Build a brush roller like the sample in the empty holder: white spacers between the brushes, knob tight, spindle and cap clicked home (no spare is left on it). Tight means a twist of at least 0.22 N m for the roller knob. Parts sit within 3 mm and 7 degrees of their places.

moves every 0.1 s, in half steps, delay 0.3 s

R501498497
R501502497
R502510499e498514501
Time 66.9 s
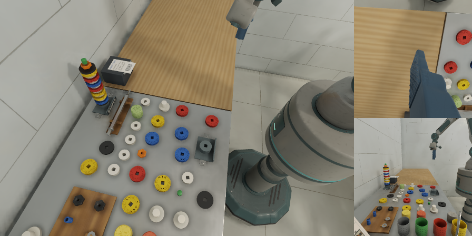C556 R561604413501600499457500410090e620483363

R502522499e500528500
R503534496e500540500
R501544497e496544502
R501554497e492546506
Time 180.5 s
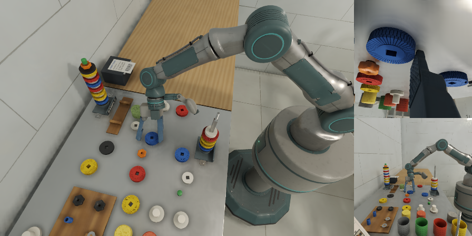C556 R486675338508581442600490500072e558566361

hold
hold
R502494502
R502482502
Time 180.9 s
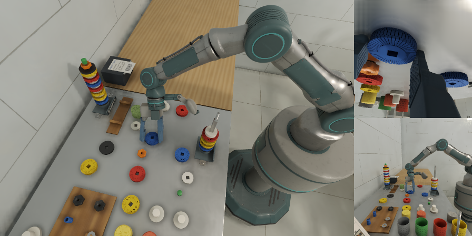C556 R486675338508581442600491500056e558566361

R504466500500498500500
R516442497500492498500
R530420494502482494500
R552400492503466492500
R572388495506450490500
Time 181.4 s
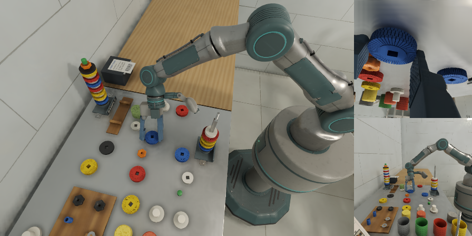C556 R487670338509581443600491501056e560563360

R584380501508442488500
R586376506511440491500
R580374509508438499500
R574370509505436505500
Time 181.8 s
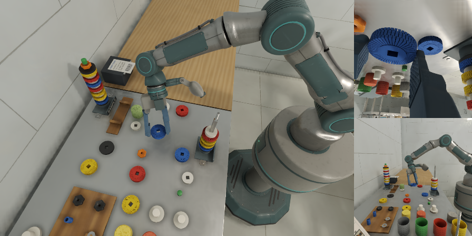C556 R498649337528582450595485528056e567554355

R574372505500432511500
R574378499495430513500
R579396496492436507500
R581416496492444497500
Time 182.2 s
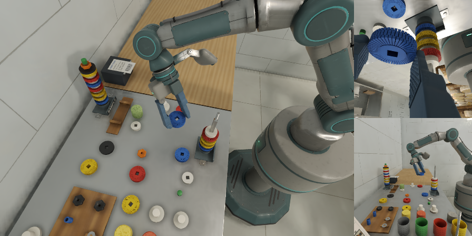C556 R514623339544585472573484566056e579541349

R574438496492456489500
R563460498494466485500
R544486499496478487500
R526504500497488493500
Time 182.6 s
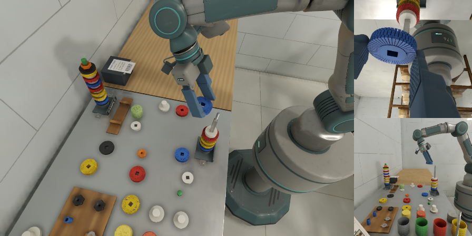C556 R528604338549586486542490590056e590534345

R513506499499494496500
hold
R503498501
hold
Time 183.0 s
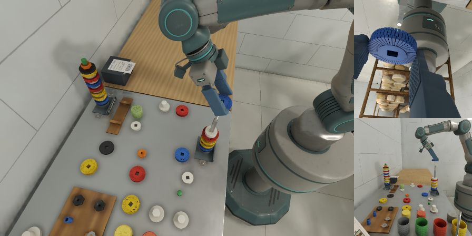C556 R537600337558581493525491596056e594532344

hold
hold
R503512501
R503526501
R503538501
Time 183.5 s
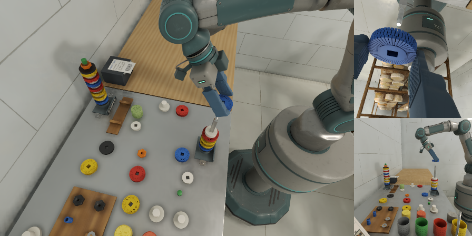C556 R537601337558581493524491597056e594532344

R503542501
R504542501
R504538501
R503536501
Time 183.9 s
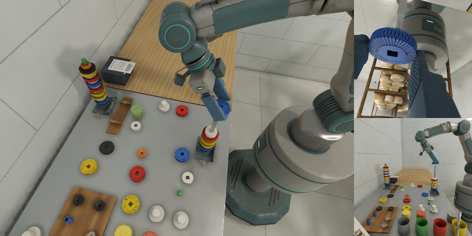C556 R537609337559581493524491597056e592533344

R503532501
R503526501
R503520501
R503518501
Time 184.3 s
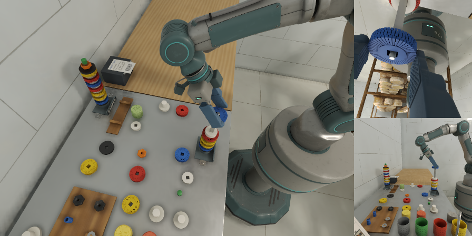C556 R538617337559581493524491597056e590534343

R503522501
R503534501
R503546501
R503554501
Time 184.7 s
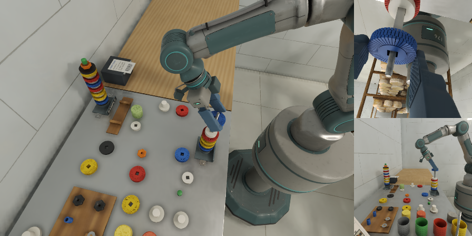C556 R538622337558581493524491597056e589535343

R503552501
R502538499
R502524499
R503510501
